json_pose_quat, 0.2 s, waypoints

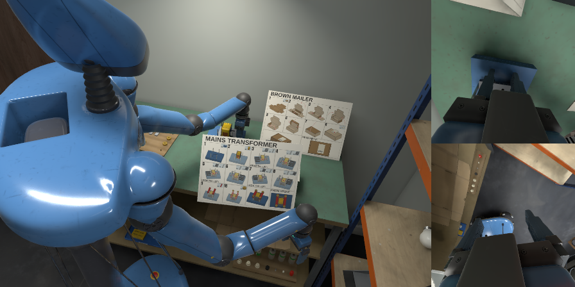R 590 -241 861, 0 0 -100, 0 -100 0, 94. L 670 418 905, 0 0 -100, -58 -81 0, 38. Base. Camera 34 -693 1936, 31 69 -65, 92 -38 4
{"right": {"position": [0.590, -0.241, 0.861], "rotation": [0.000, 1.000, 0.000, -0.001], "gripper": 0.094}, "left": {"position": [0.670, 0.418, 0.905], "rotation": [0.001, 0.952, -0.305, 0.000], "gripper": 0.038}, "base": [0.000, 0.000, 0.000]}

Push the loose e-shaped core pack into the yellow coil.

{"left": {"position": [0.660, 0.425, 0.905], "rotation": [0.002, 0.952, -0.305, 0.000]}}
